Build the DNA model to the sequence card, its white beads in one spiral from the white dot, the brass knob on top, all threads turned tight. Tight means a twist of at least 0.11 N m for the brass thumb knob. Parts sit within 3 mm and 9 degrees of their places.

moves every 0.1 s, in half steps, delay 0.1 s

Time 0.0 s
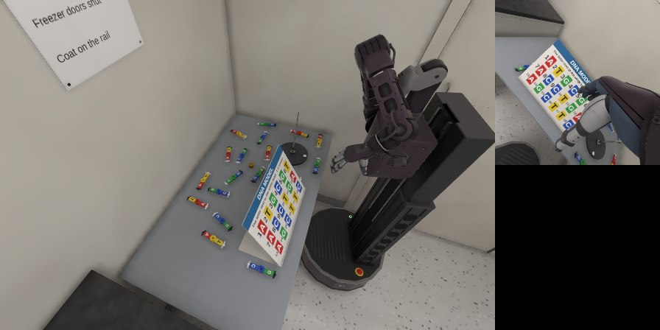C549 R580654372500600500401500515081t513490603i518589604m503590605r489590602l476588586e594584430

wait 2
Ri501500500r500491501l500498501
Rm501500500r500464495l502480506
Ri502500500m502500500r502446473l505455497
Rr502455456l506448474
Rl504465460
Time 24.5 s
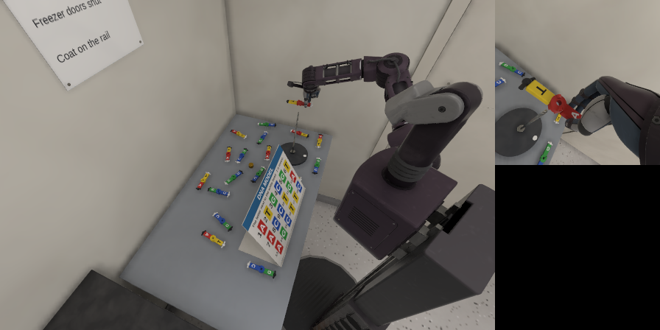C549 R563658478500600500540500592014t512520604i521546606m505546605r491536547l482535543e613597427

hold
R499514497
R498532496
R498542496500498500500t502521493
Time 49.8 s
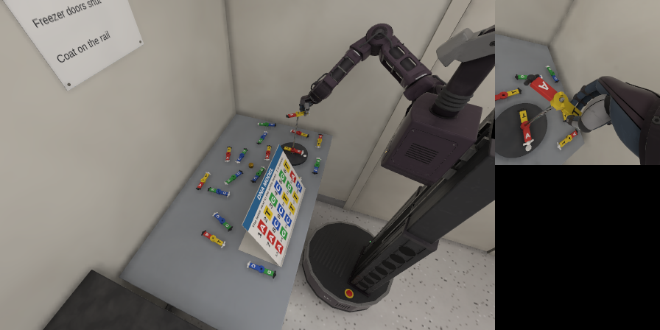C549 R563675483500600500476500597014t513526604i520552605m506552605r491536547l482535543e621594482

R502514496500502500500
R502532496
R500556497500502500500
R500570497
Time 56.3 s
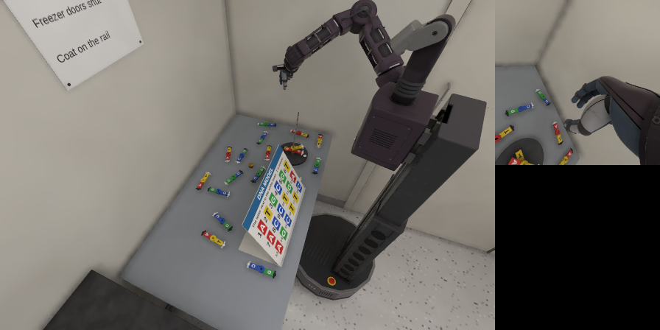C549 R535647502500600500490500600030t513518604i520561605m505560606r491534556l482532550e602576488

B552500501
B544499501
B534499500
B523500500
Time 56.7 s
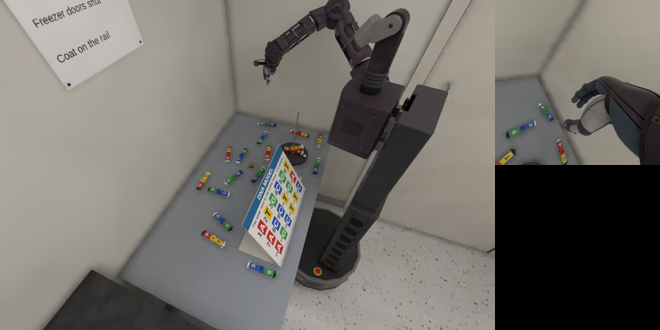C549 R517648517500600500490500600030t513518604i520561605m505560606r491534556l482532550e581576504

hold
hold
hold
hold
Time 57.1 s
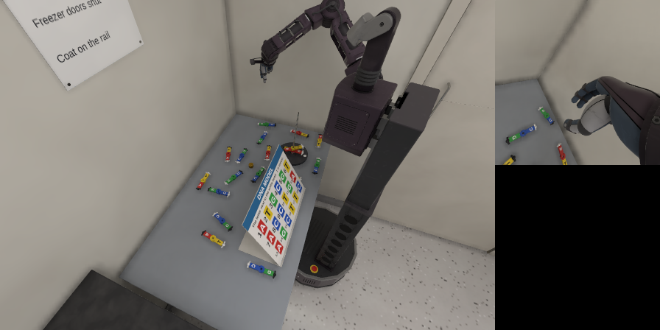C549 R516647517500600501490499600030t513518604i520561605m505560606r491534556l482532550e580576505

hold
hold
hold
hold
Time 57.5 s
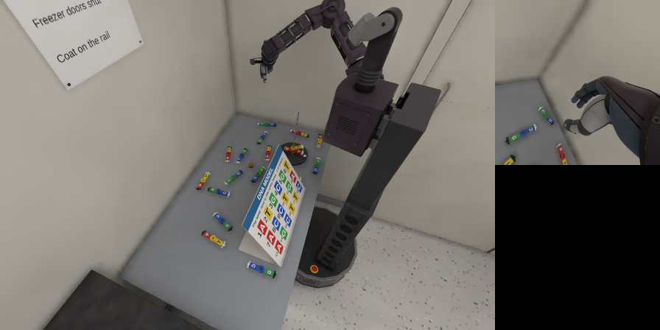C549 R515647518500600500490500600030t513518604i520561605m505560606r491534556l482532550e579576505

hold
hold
hold
R504522507500502500500
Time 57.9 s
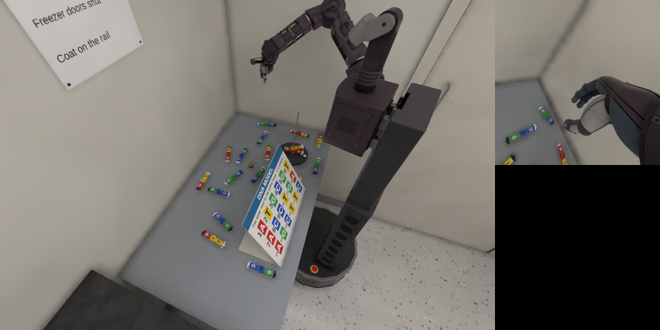C549 R516647517500600500490500600030t513518604i520561605m505560606r491534556l482532550e579576505

R509546516500504500500
R516574529500508500500
R517590536500510500500
R519602540500510500500e484552524
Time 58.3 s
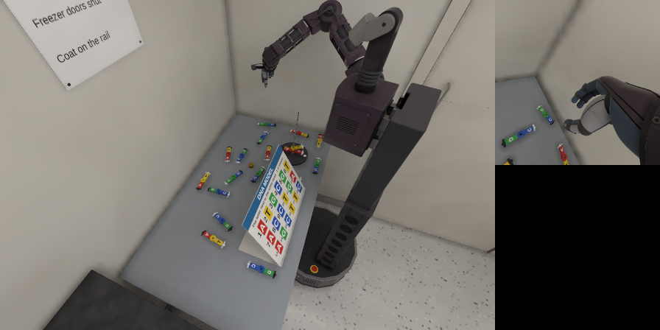C549 R518658522500600500494500600030t513518604i520561605m505560606r491534556l482532550e578580508

R520602539501510501500e489564529
R520602539501510501500e495578535
R521602540501510501500e504590540
R521602540500510500500e506588533
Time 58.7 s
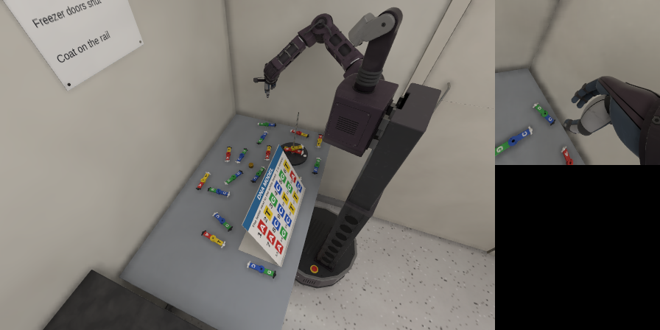C549 R521679530500600500501500600030t513518604i520561605m505560606r491534556l482532550e576594514

R521602540500510500500e506592527
R520600539501510501500e506596521
R520600539501510501500e509594516
R520602539501510501500
